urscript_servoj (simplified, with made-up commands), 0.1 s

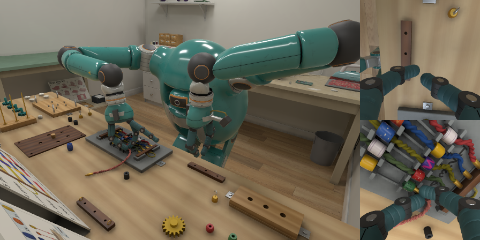R joints 112 52 -74 115 90 -73 -41, 442 4 37, 4 27 -96, -65 74 18, 41, tips 0 -3 142, 12 7 144, -12 104 128. L joints 151 90 -116 131 -68 76 62, 381 243 93, -7 0 -100, 100 0 -7, 48, tips 0 9 145, 12 -9 146, -12 -103 128. Torso joints 357. Base. Camera 851 517 434, -73 -54 -42, -60 80 4
right: servoj([1.9622, 0.9110, -1.2922, 2.0140, 1.5721, -1.2711, -0.7231])
right: rq_move(173)
right: set_thumb([0.000, -0.003, 0.142])
right: set_index([0.012, 0.007, 0.144])
right: set_middle([-0.012, 0.104, 0.128])
left: servoj([2.6398, 1.5705, -2.0276, 2.2826, -1.1945, 1.3349, 1.0781])
left: rq_move(158)
left: set_thumb([0.000, 0.009, 0.145])
left: set_index([0.012, -0.009, 0.146])
left: set_middle([-0.012, -0.103, 0.128])
set_torso([0.357])
set_base([0.000, 0.000, 0.0000])

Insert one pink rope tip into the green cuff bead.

right: servoj([1.9606, 0.9120, -1.2928, 2.0126, 1.5721, -1.2708, -0.7259])
right: rq_move(132)
right: set_thumb([0.000, -0.022, 0.150])
right: set_index([0.012, 0.014, 0.148])
left: servoj([2.6389, 1.5675, -2.0274, 2.2802, -1.1937, 1.3344, 1.0778])
left: rq_move(157)
left: set_index([0.012, -0.008, 0.146])
